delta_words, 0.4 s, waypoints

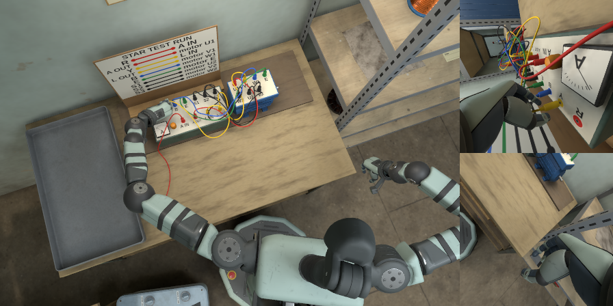R 497 1296 232, 13 94 -30, -40 33 86, 17, tips 13 18 104, 13 60 105, 5 36 63, -8 34 56. L -261 1312 512, -17 70 69, -97 0 -23, 10, tips 13 -23 105, 13 -55 105, 6 -36 62, -8 -34 55. Base. Camera 2268, 0 97 24, 100 0 0

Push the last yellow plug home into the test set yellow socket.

R right 0 open 1t500500500i500500500m501500500r500500500 L right 1 up 1 away 3 close 5t500495500i500504500m500500500r500500500 B500500500
